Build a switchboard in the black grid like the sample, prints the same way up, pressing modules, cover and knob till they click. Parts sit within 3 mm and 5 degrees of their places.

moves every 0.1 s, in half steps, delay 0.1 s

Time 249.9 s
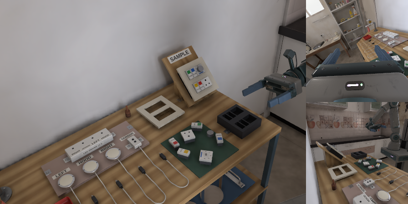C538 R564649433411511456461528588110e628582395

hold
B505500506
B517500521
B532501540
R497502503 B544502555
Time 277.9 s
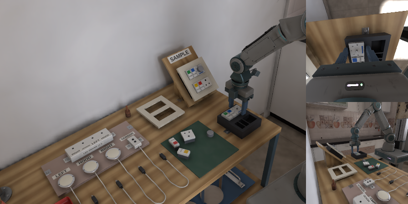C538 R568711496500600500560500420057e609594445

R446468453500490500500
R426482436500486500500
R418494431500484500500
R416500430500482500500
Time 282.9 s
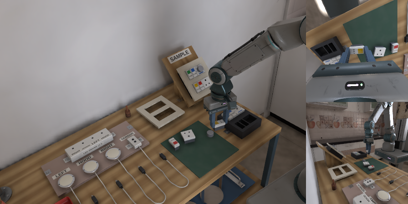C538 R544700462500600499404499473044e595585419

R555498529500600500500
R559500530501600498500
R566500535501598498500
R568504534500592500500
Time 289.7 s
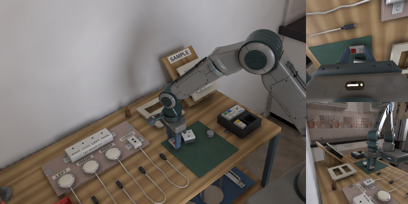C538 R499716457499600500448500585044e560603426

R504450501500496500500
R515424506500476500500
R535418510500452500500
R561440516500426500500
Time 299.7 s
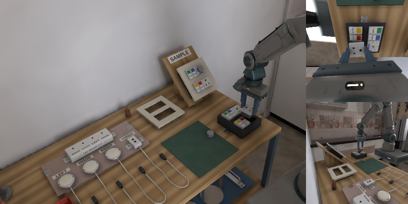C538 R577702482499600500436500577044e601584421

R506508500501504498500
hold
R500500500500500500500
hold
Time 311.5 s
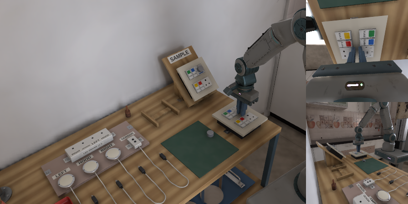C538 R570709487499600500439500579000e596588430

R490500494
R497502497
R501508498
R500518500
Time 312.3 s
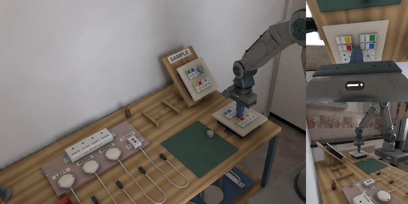C538 R568712485499600500439499579000e594589431

R500530500
hold
hold
R500508500
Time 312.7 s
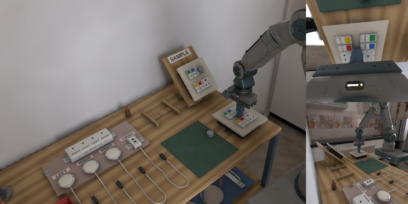C538 R568712485499600500439499579000e594589432

R498486499500496500500
R486462492504482495500
R472446484510466491540
R460462482514452486540
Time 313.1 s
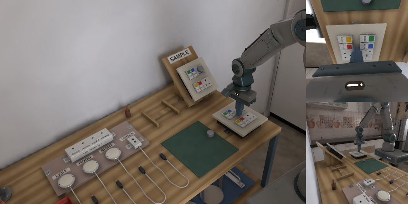C538 R566707484502600502433500574003e595588429

R458486481517444485528
R457498483520440487500
R457498483522438489500
R457498483523438492500
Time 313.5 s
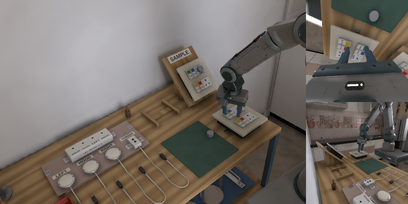C538 R558704480507598517409499541046e593586421

R459498484522440494500
R457498483523440496500
R457498485524440499500
R453502483525440503500
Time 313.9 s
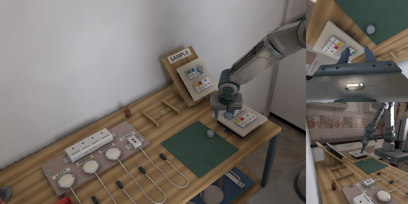C538 R549703477499594535400500498046e592585416

R453506483522442504500
R465510486516456504500
R480510492509472504500
R487510495507482503500
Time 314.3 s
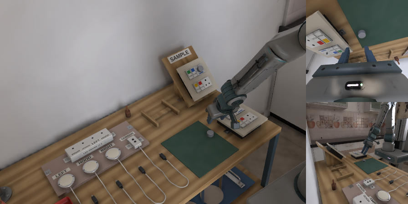C538 R541705474482588544407500463046e591584411

R489510496507484503500e485504494
R487512495506484502500
R489512496506484502500
R490516494506482502500
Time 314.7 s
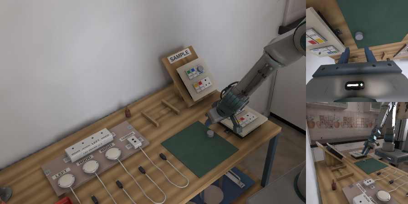C538 R538707473475585546412500452046e588585410

R491528496506482502500
R490532498505484504500
R490522498503490503500
R495506496501496503500
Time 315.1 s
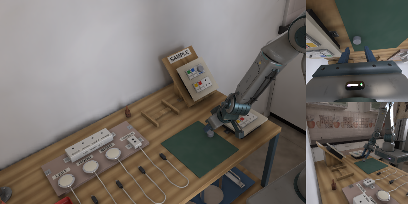C538 R536713472468583545418500443046e588586418

hold
hold
R501502503
R500516504
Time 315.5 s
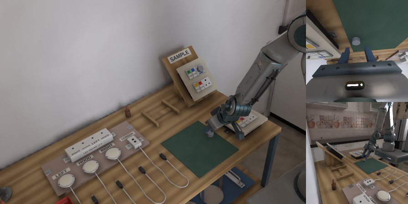C538 R536713471467583545419500442046e588587420

R500530504
R500536504e490518546
R499528502e496516543
R500516500e499510525
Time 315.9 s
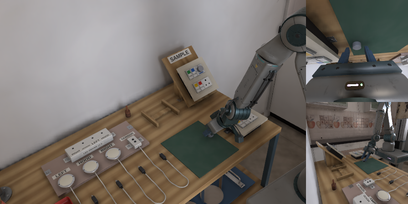C538 R536719472468583545419500442046e587589426

Re499504508
hold
hold
R502500501500500500469
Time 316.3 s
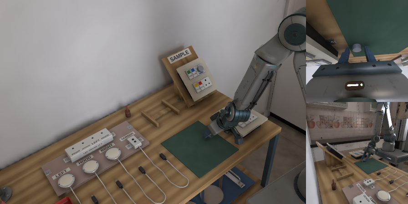C538 R536720472468583546419500442046e586591429

hold
R500500500
hold
hold
hold
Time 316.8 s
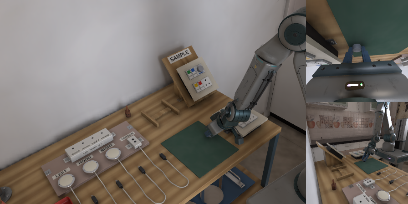C538 R536720472468583546419500442027e586591429

R500478500500496500500
R498460499500492500500
R498460499500480500500
R496476499500470500500
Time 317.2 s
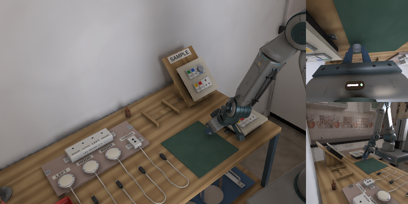C538 R536715472466583544421500439027e589589426

R498484499499466502500
R498486495499464502500
R498486495500464500500
R497486497500462500500
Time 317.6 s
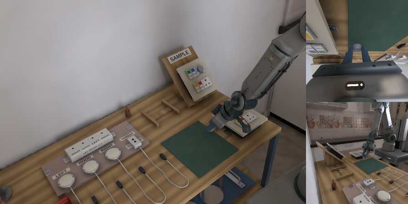C538 R535711471456583534439500421027e599587428

R499484497499458502500
R501484498499456502500
R501484498499456502500
R499484497500448500500
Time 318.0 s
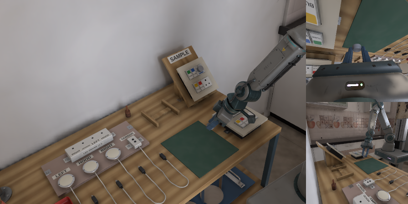C538 R535708470448583519465500406027e614590437

R504480495500428500500
R510478496500410500500
R516480498499402502500
R520486497500398500500
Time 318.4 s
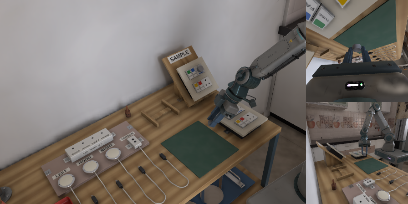C538 R536704470445583490518500402027e625595445

R524490499500398500500
R526492500500400500500e411504514
R527496502500406500500e393502505
R527496502501410498500e384504495
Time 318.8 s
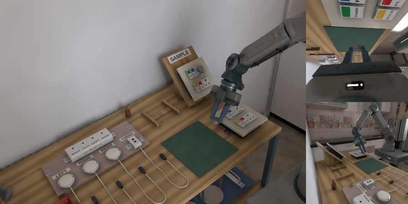C538 R541702470465583456579500438027e616598451

R526498504501414498500e381508485
R526498506501418498500e379510475
R525500508501422498500e376514466
R525502508501422498500e376518455
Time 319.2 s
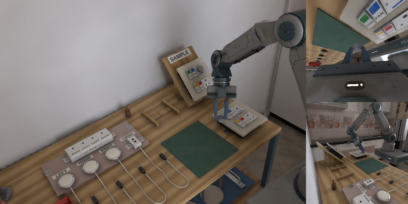C538 R546701471496583444600500494027e592599448

R524502510501422498500e376526444
R525500512501418498500e375532431
R526500515500414500500e376538418
R526500517500410500500e380546407
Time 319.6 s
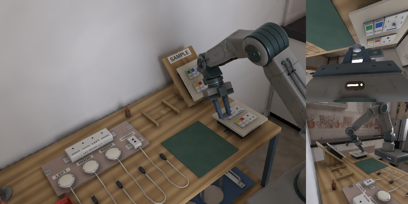C538 R552701474527583451587500549027e567604437

R526500521501404498500e391550396
R526498526501400498500e406550389
R526498527501398498500e428544389
R523500529501398498500e451532392
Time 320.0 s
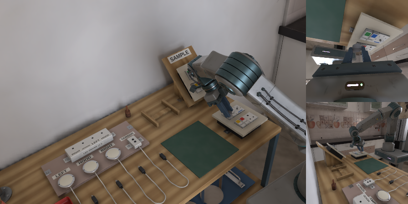C538 R557701479552583479537501593027e545614417

R521502528500398500500e474516397
R519500529500398500500e494500407
R517500528502398501500e505492416
R515500527502400501500e511488425
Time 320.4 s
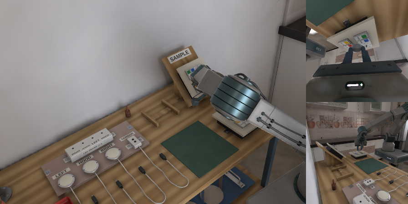C538 R560701485552583519466500594027e539617397

R511500526500400500500e523476442
R509500525500402500500e543454472
R510500523501408498500e574422508
R512500520501416498500e610396548
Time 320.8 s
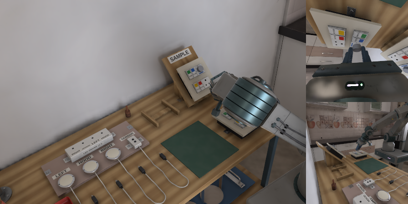C538 R562701490527583549413499549027e544612385

R509500516498428499500e626398567
R507500514500440500500e622418572
R504502510500448500500e618438571
R505500509500452500500e616450570
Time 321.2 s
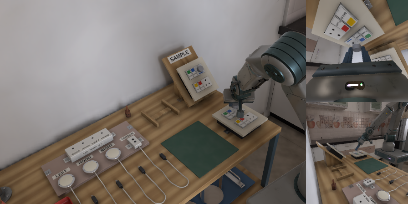C538 R564702493501583556400500502027e567592397

R504498506500468500500
R501496503500486500500
hold
hold
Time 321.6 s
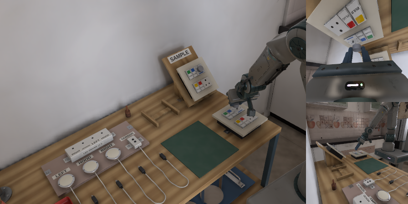C538 R565701494491583555401500483027e583586407

hold
hold
R507506505500512500500
R513510512500524500500
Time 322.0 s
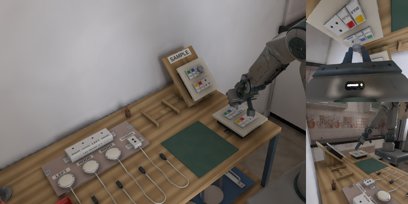C538 R565701494491583555401500484027e583586407

R514514514502530501500
R514514514502528501500
R512508509
R505502504500506500500
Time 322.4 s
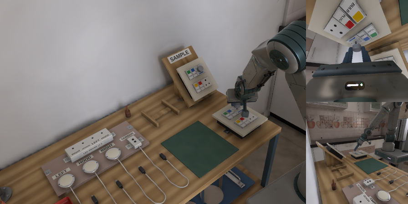C538 R567704497501582557400500503027e572590405

hold
hold
R500504500
R501508498
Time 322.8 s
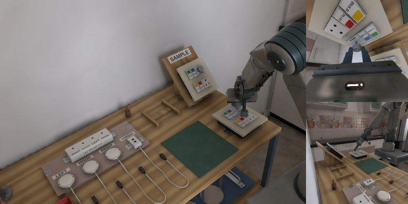C538 R568704497502582557400500504027e571591405

R501510498
R500508500
R500508500
R500510500
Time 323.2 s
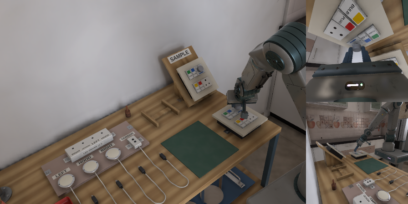C538 R568706497502582557400500504027e571591407

R500508500
hold
hold
hold
R500510500
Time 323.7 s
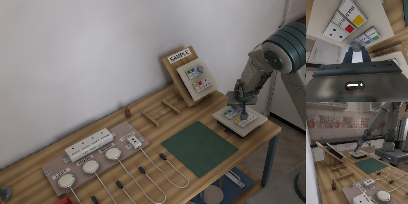C538 R568707497502582557400500504027e570592408

R500520500
R500526500
R499534497
R499534497
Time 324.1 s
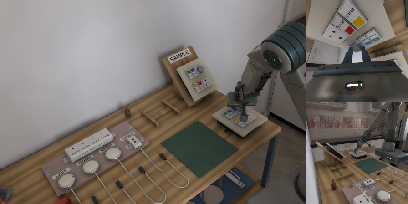C538 R568709497502581558400499504027e570592410

R499530497
R499502504500500500500
hold
hold
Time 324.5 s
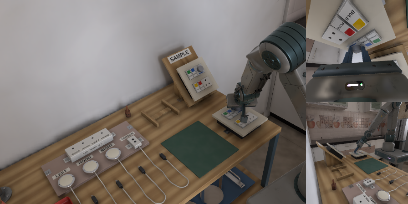C538 R568709497502581559400500504027e569592410

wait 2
R499502502
R499500502
R499498502
R499498502500500500510
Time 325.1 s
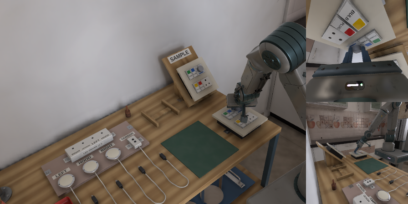C538 R568709497502581558400500504027e569592410

R499498502500500500508
hold
hold
R501490498
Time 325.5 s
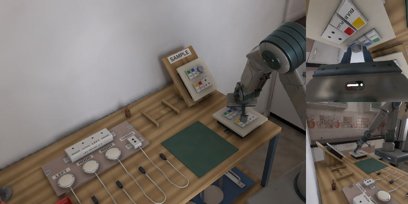C538 R568709497502581559400500504035e569592410

R500470496
R500446489
R498424482
R498414473
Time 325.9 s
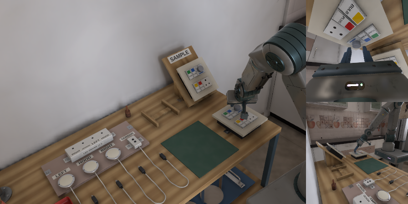C538 R568703496502581558400499504035e571591403

R498412467
R499420465
R498436471
R497454480
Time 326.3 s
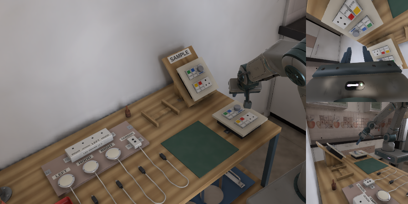C538 R568686490502581558400499504035e575589384

R499478491
hold
R502500501502500501500
hold
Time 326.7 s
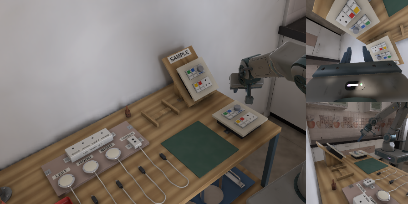C538 R567680487502581558400499504035e577589378

R501500498500500500500
hold
hold
hold
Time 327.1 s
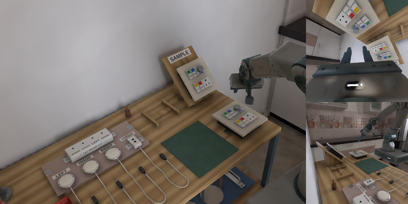C538 R567680487502581558400499504035e577589377

hold
hold
hold
hold
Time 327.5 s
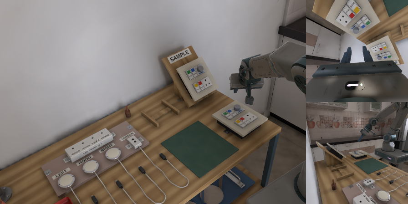C538 R567680487502581558400499504035e577589377

hold
hold
hold
hold
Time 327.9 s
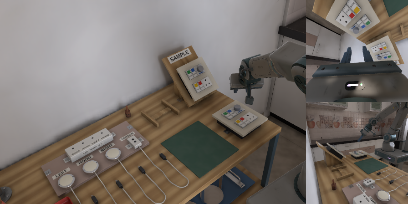C538 R567680487502581558400499504035e577589377

done
